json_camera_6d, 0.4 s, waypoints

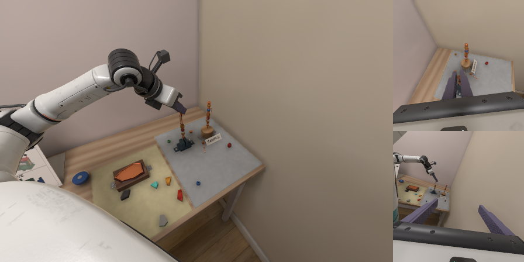R 393 60 -17, -27 -36 89, 89 -44 9, 128. L -58 -81 546, 37 21 91, 82 38 -42, 11. Base. Head 28 43. Camera 520, 0 -74 -68
{"right": {"position": [0.393, 0.060, -0.017], "rotation": [-0.364, -0.822, -0.438, 0.891, -0.445, 0.095], "gripper": 0.128}, "left": {"position": [-0.058, -0.081, 0.546], "rotation": [0.436, -0.900, 0.027, 0.821, 0.385, -0.422], "gripper": 0.011}, "base": [0.000, 0.000, 0.000], "head": [0.482, 0.744]}

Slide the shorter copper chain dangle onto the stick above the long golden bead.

{"right": {"position": [0.393, 0.060, -0.018], "rotation": [-0.364, -0.822, -0.438, 0.891, -0.445, 0.095], "gripper": 0.128}, "left": {"position": [-0.058, -0.075, 0.553], "rotation": [0.443, -0.896, 0.024, 0.815, 0.391, -0.427], "gripper": 0.009}, "base": [0.000, 0.000, 0.000], "head": [0.481, 0.743]}
